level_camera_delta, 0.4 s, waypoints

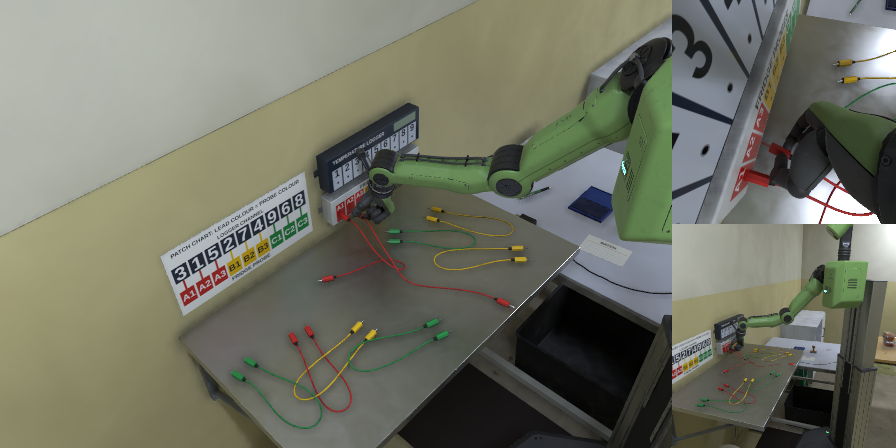R -18 964 1146, -67 75 -4, 63 59 51, 1, tips 22 36 106, 18 57 108, 7 45 62, -11 44 55. Base. Camera 1030, -5 65 76, 100 8 0

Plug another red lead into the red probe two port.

R495501504500501500501t499509496i502490494m500500501r500500500 B500500500
